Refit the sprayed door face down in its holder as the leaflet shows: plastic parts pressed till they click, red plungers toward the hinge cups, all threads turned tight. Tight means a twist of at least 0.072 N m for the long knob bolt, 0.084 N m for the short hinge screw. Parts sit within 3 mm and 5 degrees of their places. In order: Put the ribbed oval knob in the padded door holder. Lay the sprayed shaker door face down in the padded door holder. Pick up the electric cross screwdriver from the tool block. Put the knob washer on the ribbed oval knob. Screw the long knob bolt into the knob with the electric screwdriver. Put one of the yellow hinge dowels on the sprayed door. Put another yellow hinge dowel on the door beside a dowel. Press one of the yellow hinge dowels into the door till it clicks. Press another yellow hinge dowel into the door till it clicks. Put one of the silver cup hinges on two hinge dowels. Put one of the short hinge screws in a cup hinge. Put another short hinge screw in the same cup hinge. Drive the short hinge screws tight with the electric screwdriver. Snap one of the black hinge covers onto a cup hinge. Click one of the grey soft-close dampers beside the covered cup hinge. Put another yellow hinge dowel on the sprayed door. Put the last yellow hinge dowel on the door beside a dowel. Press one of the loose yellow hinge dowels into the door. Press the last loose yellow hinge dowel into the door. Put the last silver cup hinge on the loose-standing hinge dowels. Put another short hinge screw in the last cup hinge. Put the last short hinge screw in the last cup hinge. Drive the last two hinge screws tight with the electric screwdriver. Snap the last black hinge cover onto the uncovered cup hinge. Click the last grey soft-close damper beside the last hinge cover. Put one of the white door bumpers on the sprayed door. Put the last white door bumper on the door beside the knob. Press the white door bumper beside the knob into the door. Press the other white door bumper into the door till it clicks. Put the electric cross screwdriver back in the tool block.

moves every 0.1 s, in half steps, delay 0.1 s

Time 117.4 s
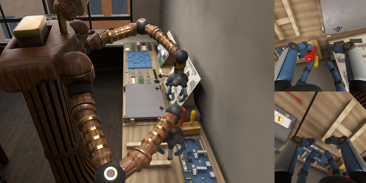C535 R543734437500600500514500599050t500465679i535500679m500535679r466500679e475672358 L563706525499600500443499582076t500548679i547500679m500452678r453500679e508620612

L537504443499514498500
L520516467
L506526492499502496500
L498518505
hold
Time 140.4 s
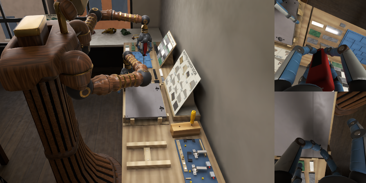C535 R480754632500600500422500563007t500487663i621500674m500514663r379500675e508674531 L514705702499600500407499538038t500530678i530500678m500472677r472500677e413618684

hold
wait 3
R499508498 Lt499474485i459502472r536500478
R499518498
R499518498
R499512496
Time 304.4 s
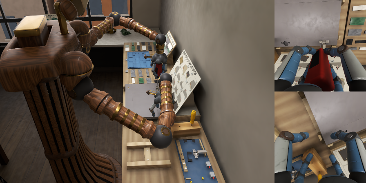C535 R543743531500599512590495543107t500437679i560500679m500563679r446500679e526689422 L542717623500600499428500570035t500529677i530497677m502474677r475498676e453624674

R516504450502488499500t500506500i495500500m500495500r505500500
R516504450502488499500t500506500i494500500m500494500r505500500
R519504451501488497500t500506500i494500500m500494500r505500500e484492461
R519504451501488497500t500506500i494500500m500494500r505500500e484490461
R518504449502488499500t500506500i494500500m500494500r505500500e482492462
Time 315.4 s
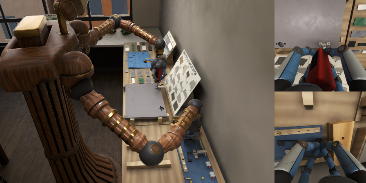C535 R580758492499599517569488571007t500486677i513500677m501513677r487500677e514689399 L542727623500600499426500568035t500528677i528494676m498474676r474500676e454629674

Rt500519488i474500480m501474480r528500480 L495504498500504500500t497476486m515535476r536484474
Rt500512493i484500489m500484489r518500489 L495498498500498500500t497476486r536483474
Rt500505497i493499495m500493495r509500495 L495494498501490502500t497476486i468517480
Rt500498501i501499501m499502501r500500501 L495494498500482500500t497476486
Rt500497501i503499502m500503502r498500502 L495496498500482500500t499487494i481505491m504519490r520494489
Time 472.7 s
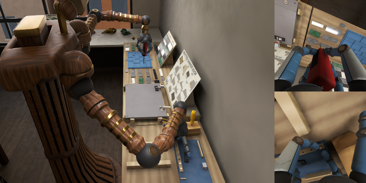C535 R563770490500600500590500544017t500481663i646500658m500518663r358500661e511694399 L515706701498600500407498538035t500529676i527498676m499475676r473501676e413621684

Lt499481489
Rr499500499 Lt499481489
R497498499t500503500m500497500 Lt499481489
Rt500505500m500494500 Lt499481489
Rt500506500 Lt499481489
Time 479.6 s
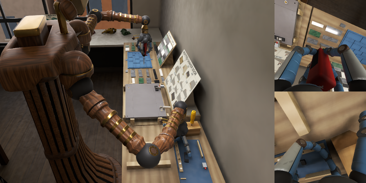C535 R563770490500600500590500544001t500490664i645500658m500511665r354500657e511694399 L515706701498600500407498538035t500529676i528498677m499475676r473500676e413621684

Rt500501499i495500504m500498498r505500504 Lt499480489i470497482m499535475
Rr504500504
hold
Ri498500502r502500501 Lt499480489m500536474
Rr500501500
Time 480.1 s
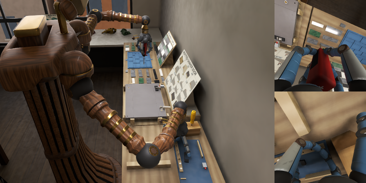C535 R563770490500600500590500544002t500489663i640500662m500510663r359500662e511694399 L515706701498600500407498538035t500529676i527498677m499474676r473500676e413621684

R499488498r501500500
R499472498
R497458499e515478499
R497454499
R499450503
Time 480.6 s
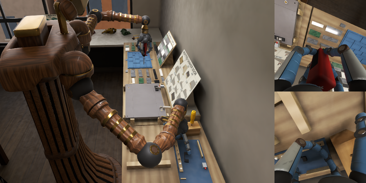C535 R563764490500600500590500544002t500489663i639500663m500510663r361500663e512692398 L515706701498600500407498538035t500529676i528498677m499474676r473500676e413621684

R497446510
R490452531500502500500
R483468565e537490551
R477482591500502500500e544496571
R474488600500504500500e544502582
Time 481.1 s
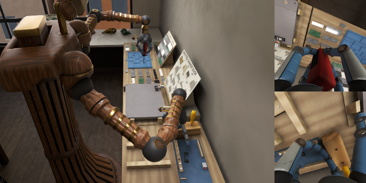C535 R560753501500600500590500543002t500489663i639500663m500510663r361500663e517687403 L515706701498600500407498538035t500529676i528498677m499474676r473500676e413621684

R472490601e541504585
R472490601500502500500e537502589
R472488601500504500500e532500592
R472488601e529500594
R472488603502502499500e525498595
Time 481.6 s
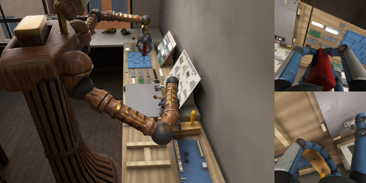C535 R553750530500600499592501539002t500489663i639500663m500510663r361500663e528687426 L515706701498600500407498538035t500529676i528498677m499474676r473500676e413621684

R474490602502502499500e520496595
R474490600502502499500m500499500e517494596
R472488601502504499500e511494598
R474492594e506492591
R477496580t500502499m500498499e501496580
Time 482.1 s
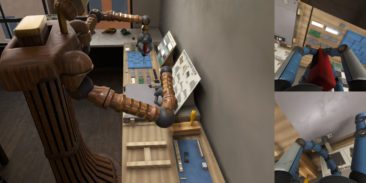C535 R546747558499600499593501536002t500489663i639500663m500511664r361500663e533686453 L515706701498600500407498538035t500529676i528498677m499474676r473500676e413621684

R485508554e498500554
R493522522
R498522501504502499500m500498498
R498512494
R498502494502500499500
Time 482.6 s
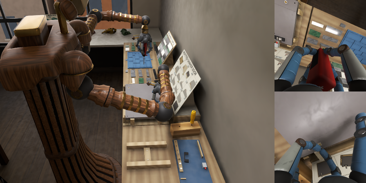C535 R544751568500600500594500535002t500490663i639500663m500511664r361500663e533686464 L515706701498600500407498538035t500529676i528498677m499474676r473500676e413621684

R499498496
hold
hold
hold
hold
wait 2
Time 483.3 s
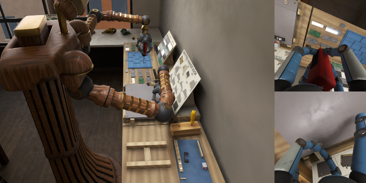C535 R544751568500600500593500536002t500490663i639500663m500511664r361500663e533687464 L515706701498600500407498538035t500529676i528498677m499474676r473500676e413621684

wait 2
R501506496
R502514493
R500514494
R499510496
R499508498
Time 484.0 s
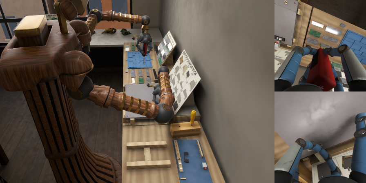C535 R544754567500600500593500536002t500490663i639500663m500511664r361500663e532688463 L515706701498600500407498538035t500529676i528498677m499474676r473500676e413621684

R497508499
R497508497
R499506496
hold
R499500498
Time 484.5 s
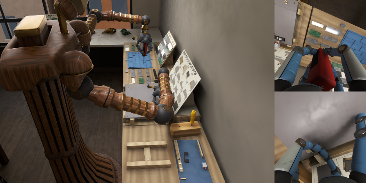C535 R544757567500600500593500536002t500490663i639500663m500511664r361500663e531689463 L515706701498600500407498538035t500529676i528498677m499474676r473500676e413621684

hold
hold
R495498498
hold
R497498497t500501499
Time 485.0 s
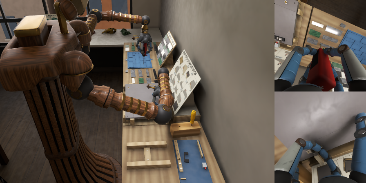C535 R544757568500600500593500536002t500489663i639500663m500511663r361500663e531690463 L515706701498600500407498538035t500529676i528498677m499474676r473500676e413621684

Rm500497498
hold
hold
Rm500499499
Rt500501500m500501500
Rt500499500
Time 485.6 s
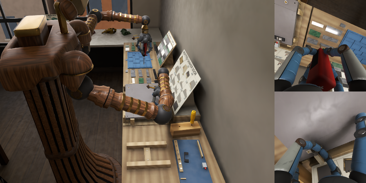C535 R544757568500600500593500536002t500489663i639500663m500511663r361500663e531690463 L515706701498600500407498538035t500529676i528498677m499474676r473500676e413621684

Rt500498500m500502500
Rt500495500i502500499m500504500r498500499
Ri504500497m500504500r496500497
Ri504500496r495500496
Ri504500497
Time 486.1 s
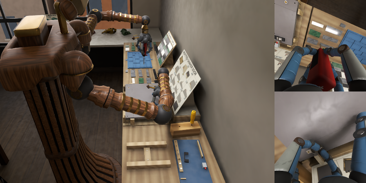C535 R544757568500600500593500536010t500485663i642500661m500515663r358500661e531690463 L515706701498600500407498538035t500529676i528498677m499474676r473500676e413621684

Rr497500497
Ri502500498
R499488496i501500499
R499466496
R500454483t500497500m500503500r499500500e511476494
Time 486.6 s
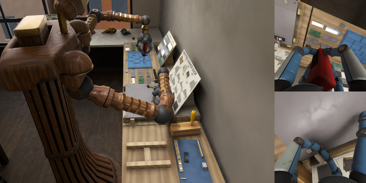C535 R544755567500600500593500536011t500484663i645500658m500516663r355500658e531689463 L515706701498600500407498538035t500529676i528498677m499474676r473500676e413621684

R504458458e510480469
R511474428e504494444
R516494407e496506423
R517506399e490510417
R517510397e485510416 Lt499480489i470496482m499536475r534496479
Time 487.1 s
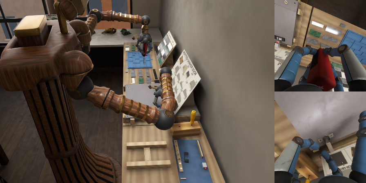C535 R547749551500600501593500536017t500482663i646500658m500518663r354500657e533687450 L515706701498600500407498538035t500529676i528498677m499474676r473500676e413621684

R517510397e482508417
R517510397e478506419
R515510397e475502418
R515510397
R517508397
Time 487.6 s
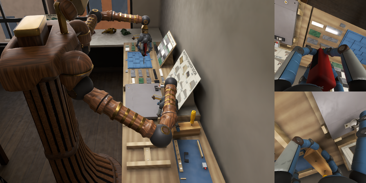C535 R552752523500600501593499536017t500482663i646500658m500518663r354500658e526689424 L515706701498600500407498538035t500529676i527497677m499474676r473500676e413621684

R519508396e468496426
R517508399e467494429
R517510399e464494432
R517510399498502501500e460494435
R517508397e459492438
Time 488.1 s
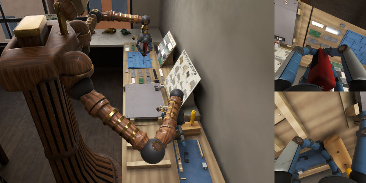C535 R557754496500600501593500536017t500482663i646500658m500518663r354500658e516689402 L515706701498600500407498538035t500529676i527497677m499474676r473500676e413621684

R517510397e458492441
R517508397e457492443
R516510406e463492454
R512514419e466496463
R508522444e478502478
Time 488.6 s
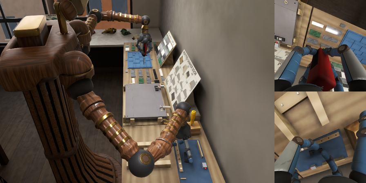C535 R562757469500600500594500535017t500482663i646500658m500518663r354500658e503687384 L515706701498600500407498538035t500529676i527497677m499474676r473500676e413621684

R503528473
R500524494
hold
hold
hold
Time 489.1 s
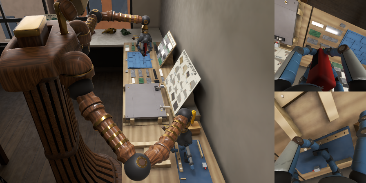C535 R563763464500600500594500535017t500482663i646500658m500518663r354500658e499689382 L515706701498600500407498538035t500529676i527497677m499474676r473500676e413621684

hold
hold
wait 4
R499516496
R499530496
R499530496
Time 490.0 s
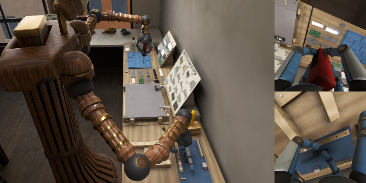C535 R563765464499600500594501535017t500482663i646500658m500518663r354500658e499689382 L515706701498600500407498538035t500529676i527497677m499474676r473500676e413621684

R499522498
R497518499
R497514499
hold
hold
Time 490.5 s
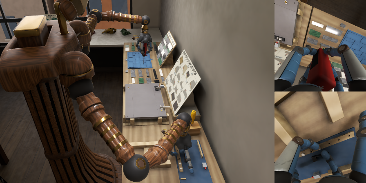C535 R563770464499600500594501535017t500482663i646500658m500518663r354500658e498693383 L515706701498600500407498538035t500529676i527497677m499474676r473500676e413621684

R499500496t500504499m500497499
Rt500506499m500494499
Rm500495500
Rt500505500m500495500
Rt500504500m500495500 Lt499480489i470497482r534495479
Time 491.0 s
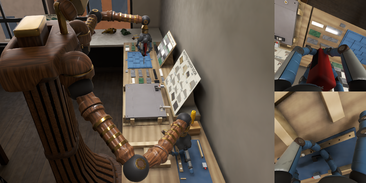C535 R563771464500600500594500535007t500487662i646500658m500513663r354500658e497693383 L515706701498600500407498538035t500529676i527497677m499474676r473500676e413621684

Rt500505500m500495500
Rt500499500m500499499
Rt500500499i498500502m500498498r502500501
Ri496500504r503500502
Rt500502499i495500504m500498499r503500502
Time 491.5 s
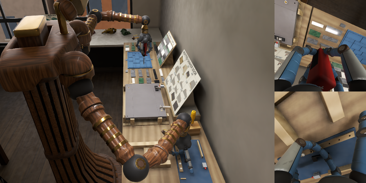C535 R563771464500600500594500535002t500489663i645500658m500511663r356500659e497693383 L515706701498600500407498538035t500529676i527498677m499474676r473500676e413621684

Ri497500502r504500503
Ri500500499m500499499r502500502
Rt500501500i502500498m500499500r499500500
Rt500499500i501500500m500500499r498500498
Rt500498500i499500502m500501500
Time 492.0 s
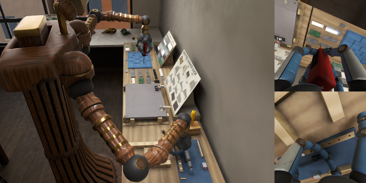C535 R563770464500600500594500535002t500490663i642500660m500511663r357500660e497693383 L515706701498600500407498538035t500529676i527498677m499474676r473500676e413621684

Rt500497500i501500500m500502500
Rt500495500m500505500r500500499
Ri502500498m500505500r499500499
R497498499t500497500i503500497r496500497
Ri504500496r494500495
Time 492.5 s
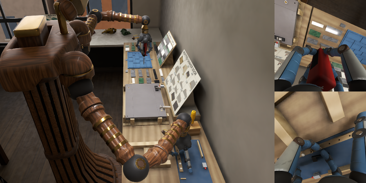C535 R563771464500600500594500535012t500484663i642500661m500516663r364500666e497693383 L515706701498600500407498538035t500529676i527498677m499474676r473500676e413621684

Ri505500496r494500495
Rr495500496
Rr495500496
R499498498i501500499r495500496
Rr496500496
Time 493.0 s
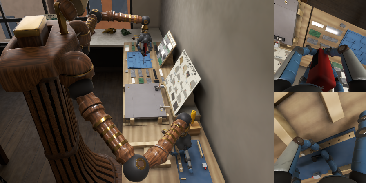C535 R563771464500600500594500535014t500483663i646500658m500517663r357500661e498693383 L515706701498600500407498538035t500529676i527498677m499474676r473500676e413621684

Rt500503500m500497500
Rt500505500m500495500
Rt500505500m500495500
Rt500505500m500495500
Rt500505500m500495500
